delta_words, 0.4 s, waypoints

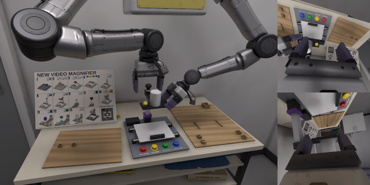R 138 388 753, -69 71 -14, 19 -1 -98, 76. L 37 244 600, 0 100 1, -97 0 -23, 83. Base. Camera 584, 0 41 91, 100 -1 0

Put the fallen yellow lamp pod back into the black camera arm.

R right 2 up 3 tipaway 0 L away 1 tipaway 0 open 11 B500500500
